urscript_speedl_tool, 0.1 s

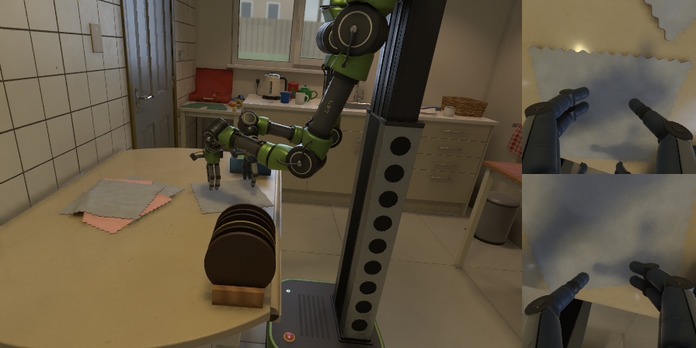R -12 506 1226, 0 100 0, -34 0 94, 57, tips 0 -37 146, 12 36 146, -12 37 146. L -162 505 1171, 0 100 0, -35 0 94, 56, tips 0 37 146, 12 -36 147, -12 -36 147. Base. Camera 1342, 2 36 93, 100 -6 0

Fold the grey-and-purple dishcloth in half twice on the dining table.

speedl(in_tool([0.004, 0.003, 0.044, 0.00, 0.00, 0.00]), a=5) # right
rq_move(141) # right
set_thumb([0.000, 0.000, 0.000]) # right
set_index([0.000, 0.000, 0.000]) # right
set_middle([0.000, 0.000, 0.000]) # right
speedl(in_tool([0.003, 0.004, 0.044, 0.00, 0.00, 0.04]), a=5) # left
rq_move(142) # left
set_thumb([0.000, 0.000, 0.000]) # left
set_index([0.000, 0.000, 0.000]) # left
set_middle([0.000, 0.000, 0.000]) # left
set_base([0.000, 0.000, 0.00])
